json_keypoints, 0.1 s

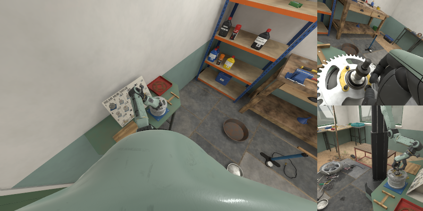R 620 -5 145, 11 -11 -99, -28 -96 8, 5, tips 22 39 128, 24 73 130, 8 53 85, -13 48 77. Base. Head -3 58. Camera 99 -3 992, 53 -3 -85, -5 -100 0
{"arm": {"points": [606.7, 8.3, 263.6, 623.2, 6.8, 144.1, 616.0, -17.3, 146.1], "thumb": [21.8, 38.8, 128.2], "index": [23.8, 73.5, 130.3], "middle": [8.2, 52.8, 85.0], "ring": [-13.1, 48.3, 77.2]}, "base": [0.0, 0.0, 0.000], "head": [-0.055, 1.013]}

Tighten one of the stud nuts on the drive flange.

{"arm": {"points": [601.6, 1.3, 260.4, 618.8, 5.2, 141.0, 619.6, -20.0, 143.0], "thumb": [21.9, 38.8, 128.3], "index": [23.5, 73.4, 130.1], "middle": [8.2, 52.8, 88.0], "ring": [-13.3, 48.1, 78.9]}}
